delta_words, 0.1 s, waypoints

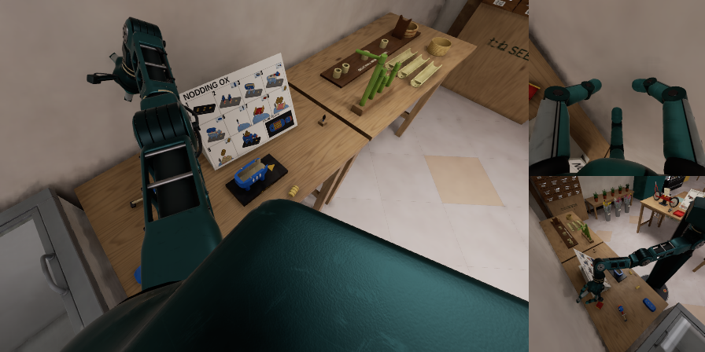R -400 427 619, -50 54 68, 32 -61 72, 53, tips 0 -35 153, 30 17 152, -30 18 152. Base. Head -64 58. Camera 747, 0 85 53, 100 0 0

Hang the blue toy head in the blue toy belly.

R down 1 near 15 tipnear 14 cw 12 tipleft 14 close 1i500500500m500500500 B500500500
